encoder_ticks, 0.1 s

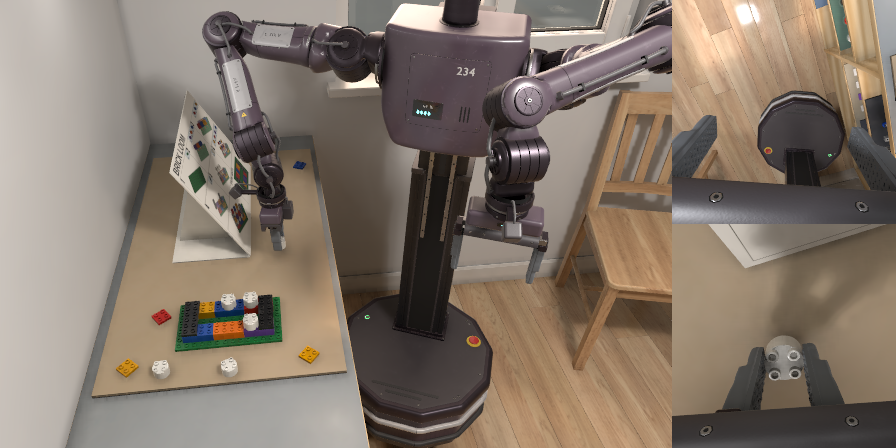R joints 41 95 -77 128 -57 -15 16, 259 -352 848, -1 6 -100, -97 -22 0, 30. L joints 131 25 -125 95 -72 35 154, 509 142 1114, 0 0 -100, 0 -100 0, 110. Torso joints 768. Base. Camera 1220 86 1730, -75 -23 -62, -29 96 0
2515,3127,1173,3510,1397,1876,2227,30,3541,2336,630,3127,1223,2448,3796,110,768,0,0,2048

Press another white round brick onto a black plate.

2557,3023,1231,3431,1286,1886,2298,0,3541,2337,630,3128,1223,2448,3797,110,768,0,0,2048
